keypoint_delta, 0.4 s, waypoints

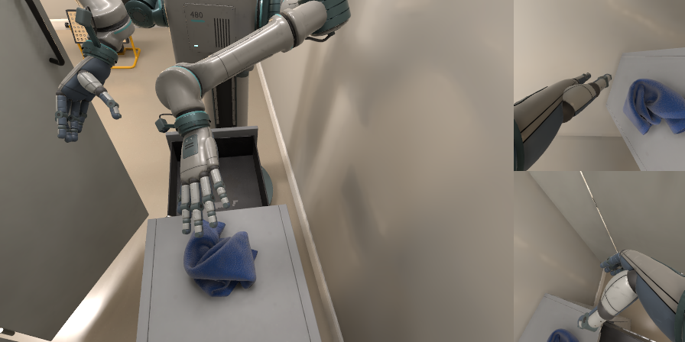R -314 389 417, 39 50 -78, -91 32 -25, 93, tips 15 -10 122, 21 103 119, 4 105 123, -13 105 119, -28 101 98. L -54 463 298, 52 82 -24, 15 19 97, 45, tips 69 -87 87, 34 -142 90, 5 -153 93, -23 -144 89, -48 -120 79. Camera 1419, 4 78 62, 100 -5 0

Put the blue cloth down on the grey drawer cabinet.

R500500499500501501500501501 L499491507499500497501502506t500500500i500499500m500500501r500500500l500501500
